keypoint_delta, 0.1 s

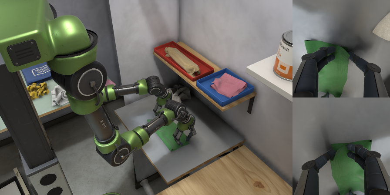R 116 1073 933, -8 100 -5, -89 -10 -44, 29, tips 0 -23 145, 12 22 147, -12 23 147. L 23 1074 1124, -8 100 -4, 86 9 51, 30, tips 0 24 145, 12 -23 146, -12 -23 146. Base. Camera 1997, -4 64 77, 100 7 0

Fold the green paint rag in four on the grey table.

R500484501504501501496500498t500500500i500501500m500500500 L499484501t500500500i500499500m500500500 B500500500
